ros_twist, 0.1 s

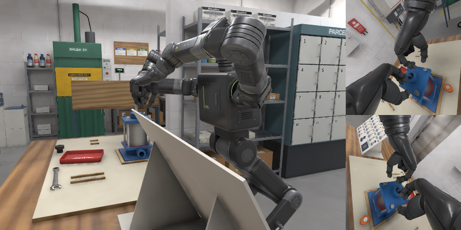R 399 -44 232, 8 6 -100, 75 65 10, 20, tips 15 29 124, 24 64 126, 7 64 125, -10 41 64, -21 39 59. L 410 44 231, 8 -6 -99, -77 63 -10, 19, tips 15 -30 124, 24 -64 125, 6 -64 125, -10 -40 66, -21 -39 59. Base. Camera 647 971 343, -35 -92 -16, -93 36 1

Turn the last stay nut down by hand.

right_twist: {linear: {x: 0.075, y: -0.001, z: 0.029}, angular: {x: 0.00, y: 0.05, z: 1.62}}
right_gripper: {position: 0.020}
right_thumb: {thumb_x: 0.000, thumb_y: 0.000, thumb_z: 0.000}
right_index: {index_x: 0.000, index_y: 0.000, index_z: 0.000}
right_middle: {middle_x: 0.000, middle_y: 0.000, middle_z: 0.000}
right_ring: {ring_x: 0.000, ring_y: 0.000, ring_z: 0.000}
right_little: {little_x: 0.000, little_y: 0.000, little_z: 0.000}
left_twist: {linear: {x: -0.047, y: 0.000, z: -0.053}, angular: {x: 0.00, y: -0.05, z: 0.97}}
left_gripper: {position: 0.018}
left_thumb: {thumb_x: 0.000, thumb_y: 0.000, thumb_z: 0.000}
left_index: {index_x: 0.000, index_y: 0.000, index_z: 0.000}
left_middle: {middle_x: 0.000, middle_y: 0.000, middle_z: 0.000}
left_ring: {ring_x: 0.000, ring_y: 0.000, ring_z: 0.000}
left_little: {little_x: 0.000, little_y: 0.000, little_z: 0.000}
cmd_vel: {linear: {x: 0.000, y: 0.000}, angular: {z: 0.00}}
